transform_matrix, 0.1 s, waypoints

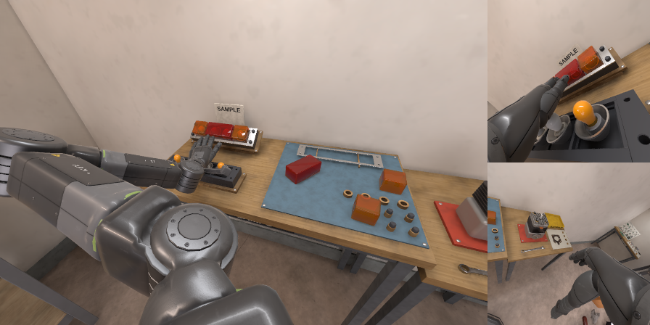R 431 -57 338, 0 0 -100, 100 0 0, 96, tips 15 -12 123, 21 106 124, 4 106 125, -13 107 122, -28 104 102. L 132 704 30, 21 51 -84, -31 -77 -55, 29, tips 56 -104 74, 26 -143 97, 4 -153 102, -17 -145 97, -39 -120 89. Base. Head 69 36. Camera 63 84 484, 25 76 -61, 93 -36 -8
right matrix: 0.001 1.000 -0.001 0.431 1.000 -0.001 -0.003 -0.057 -0.003 -0.001 -1.000 0.338; gripper: 0.096; thumb: 0.015 -0.012 0.123; index: 0.021 0.106 0.124; middle: 0.004 0.106 0.125; ring: -0.013 0.107 0.122; little: -0.028 0.104 0.102
left matrix: 0.925 -0.314 0.213 0.132 -0.379 -0.775 0.506 0.704 0.006 -0.549 -0.836 0.030; gripper: 0.029; thumb: 0.056 -0.104 0.074; index: 0.026 -0.143 0.097; middle: 0.004 -0.153 0.102; ring: -0.017 -0.145 0.097; little: -0.039 -0.120 0.089
base: 0.000 0.000 0.000
head: 1.201 0.621

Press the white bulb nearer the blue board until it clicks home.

right matrix: 0.001 1.000 -0.001 0.431 1.000 -0.001 0.000 -0.058 0.000 -0.001 -1.000 0.338
left matrix: 0.928 -0.308 0.208 0.135 -0.371 -0.778 0.507 0.701 0.006 -0.548 -0.837 0.005; index: 0.026 -0.143 0.096; little: -0.039 -0.123 0.086
base: 0.000 0.000 0.001
head: 1.194 0.622
